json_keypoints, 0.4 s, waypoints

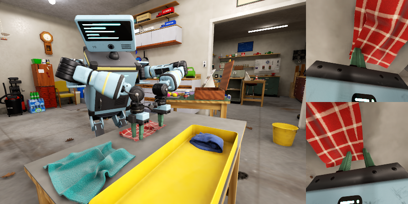R 561 -50 14, -2 -1 -100, 94 35 -2, 34. L 491 142 14, 1 0 -100, -94 -35 -1, 0. Base. Camera 1165 -348 302, -83 54 -18, 55 84 -2
{"right": {"points": [563.5, -48.2, 133.7, 536.0, -59.4, 14.3, 586.6, -40.4, 13.1]}, "left": {"points": [490.2, 141.9, 133.9, 481.6, 138.6, 13.9, 500.4, 145.6, 14.0]}, "base": [0.0, 0.0, 0.000]}

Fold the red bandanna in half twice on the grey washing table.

{"right": {"points": [564.2, -48.6, 131.6, 536.2, -60.1, 12.3, 587.0, -41.0, 10.9]}, "left": {"points": [488.3, 148.5, 132.9, 479.6, 144.0, 12.9, 498.1, 151.7, 13.0]}, "base": [0.0, 0.1, 0.000]}
